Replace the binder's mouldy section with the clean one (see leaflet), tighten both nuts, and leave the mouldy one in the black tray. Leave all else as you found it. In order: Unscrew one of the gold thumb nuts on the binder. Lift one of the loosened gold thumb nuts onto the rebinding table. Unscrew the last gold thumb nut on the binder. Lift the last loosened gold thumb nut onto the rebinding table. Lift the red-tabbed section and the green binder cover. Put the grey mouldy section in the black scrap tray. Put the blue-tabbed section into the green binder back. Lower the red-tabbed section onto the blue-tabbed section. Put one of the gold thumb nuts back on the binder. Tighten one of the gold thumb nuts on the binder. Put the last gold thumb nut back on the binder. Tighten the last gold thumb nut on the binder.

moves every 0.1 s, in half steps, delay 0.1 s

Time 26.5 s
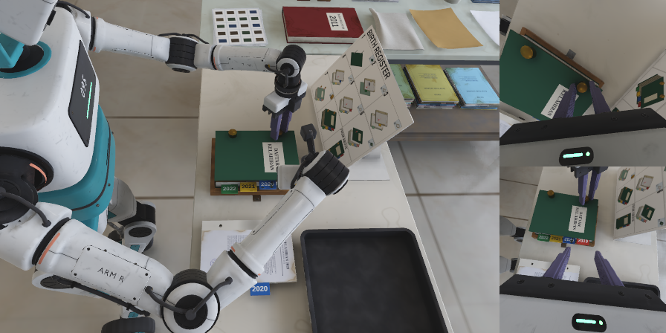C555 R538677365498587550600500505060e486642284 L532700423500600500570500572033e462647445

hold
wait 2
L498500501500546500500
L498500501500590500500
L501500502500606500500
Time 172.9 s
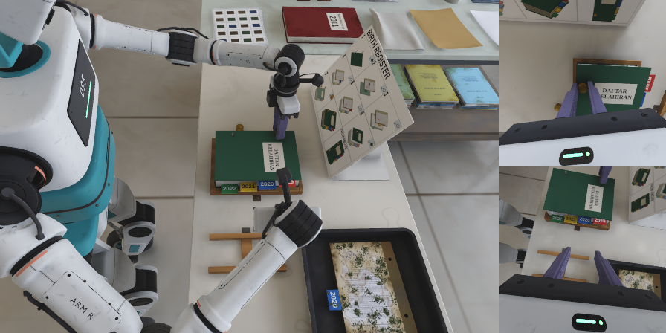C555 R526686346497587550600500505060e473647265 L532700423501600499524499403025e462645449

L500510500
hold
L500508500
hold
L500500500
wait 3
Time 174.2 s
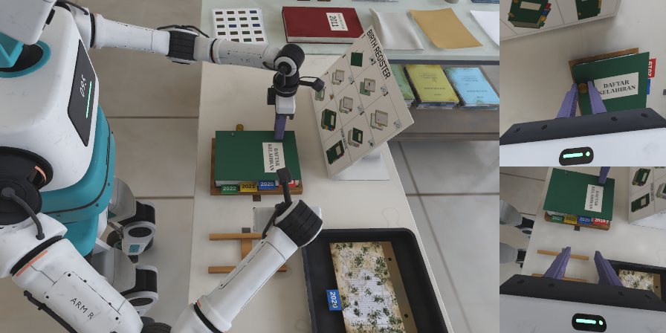C555 R526686346497587550600500505060e473647265 L532700423501600499492499400025e462644450

L501502502502602499500
L501502502503604500500
L501502502503604500500e501494502
L501502502502602499500
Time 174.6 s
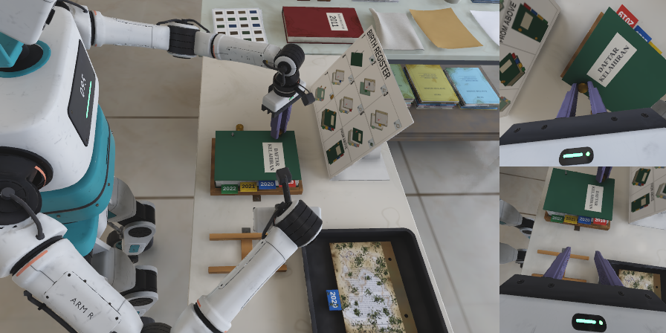C555 R526686346497587550600500505060e473647265 L532700423500600499424500435025e463641452

L501502502502602499500
L501502502502604499500
L501502502502604499500
L501502502502602499500
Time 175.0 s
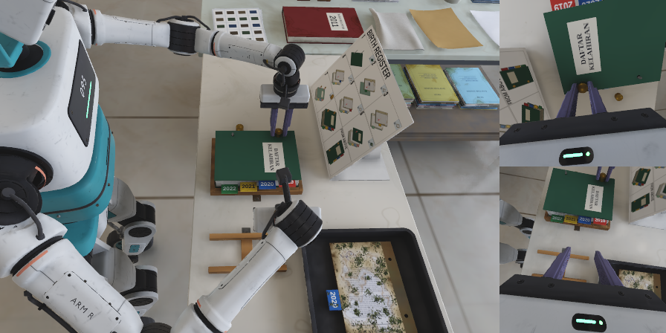C555 R526686346497587550600500505060e473647265 L532700423501600499401501516025e463638454

L501502502502602499500
L501502502502604499500
L501502502503604500500e500494500
L501502502503604500500
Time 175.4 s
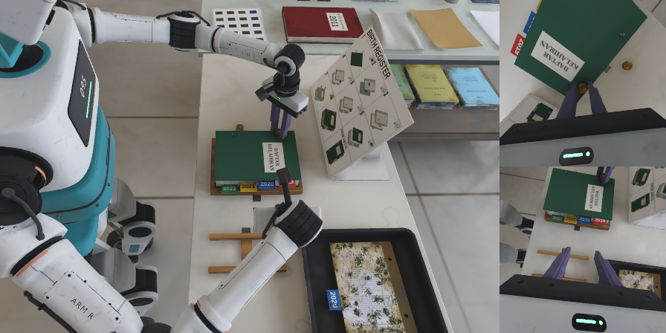C555 R526686346497587550600500505060e473647265 L532700423501600499441501581025e463636455

L501502502502602499500
L501502502502596499510
L501502502503560500508
hold
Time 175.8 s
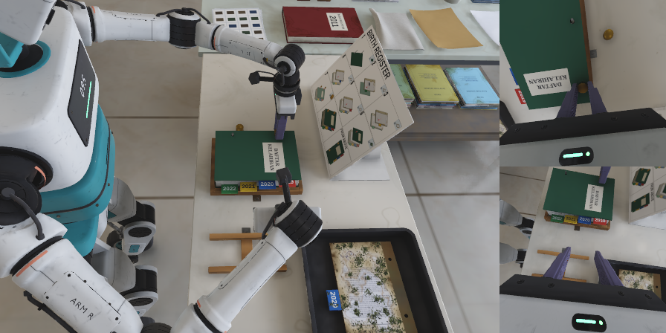C555 R526686346497587550600500505060e473647265 L532700423501600499503501600025e463635455

L501502502502504499500
hold
hold
hold
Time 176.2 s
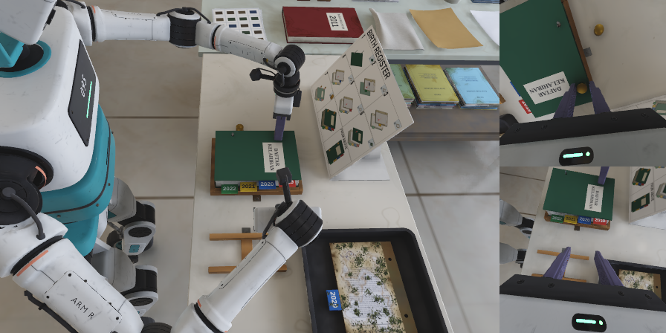C555 R526686346497587550600500505060e473647265 L532700423501600500513500599033e463634455

hold
L499500498498454501500
L500500500498408501500
L500500500500392500500e498514494
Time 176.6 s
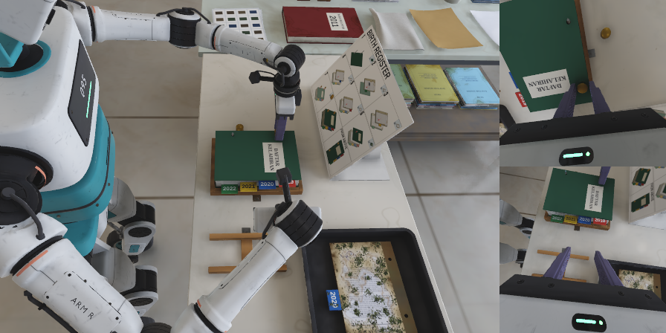C555 R526686346497587550600500505060e473647265 L532700423501600499479501598033e463635455

L500500500499392498500
L499500498497392500500
L500500500498392501500
L500502500498392501500
